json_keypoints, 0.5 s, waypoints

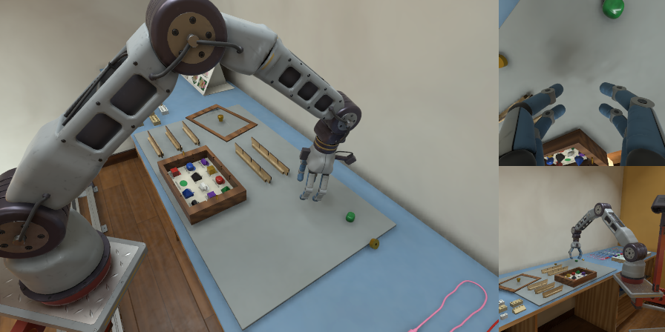R 651 -514 851, 3 14 -99, -99 -15 -5, 54, tips 18 -35 147, 18 35 147, -18 35 147, -18 -35 146. Base. Camera 53 -458 1402, 76 15 -63, 19 -98 0
{"arm": {"points": [648.1, -531.2, 969.7, 688.0, -508.2, 852.9, 614.8, -519.5, 849.2], "thumb": [18.4, -35.2, 147.0], "index": [18.4, 35.0, 146.8], "middle": [-18.4, 35.4, 146.7], "ring": [-18.4, -35.4, 146.4]}, "base": [0.0, 0.0, 0.000]}

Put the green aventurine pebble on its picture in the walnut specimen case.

{"arm": {"points": [616.3, -662.1, 938.6, 660.5, -650.9, 821.5, 590.2, -625.2, 821.3], "thumb": [18.4, -35.5, 147.0], "index": [18.4, 34.9, 146.8], "middle": [-18.4, 35.7, 146.8], "ring": [-18.4, -35.7, 146.4]}, "base": [-0.2, 0.1, 0.000]}
